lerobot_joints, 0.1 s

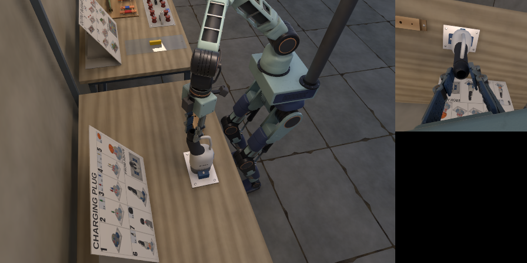R joints 4 47 67 83 132 -74 -136, 493 334 258, 10 4 -99, -38 92 0, 37. Torso joints 390. Base. Camera 646 880 999, -18 -58 -79, -97 24 4
{"j1.pos": 3.6, "j2.pos": 46.9, "j3.pos": 67.4, "j4.pos": 83.4, "j5.pos": 132.4, "j6.pos": -74.0, "j7.pos": -135.5, "grip.pos": 26, "t1.pos": 389.8, "forward.pos": 0.0, "left.pos": 0.0, "turn_left.pos": 0.0}

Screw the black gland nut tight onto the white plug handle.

{"j1.pos": -1.3, "j2.pos": 44.7, "j3.pos": 60.7, "j4.pos": 81.6, "j5.pos": 135.2, "j6.pos": -74.5, "j7.pos": -108.8, "grip.pos": 0, "t1.pos": 389.3, "forward.pos": 0.0, "left.pos": 0.1, "turn_left.pos": 0.0}
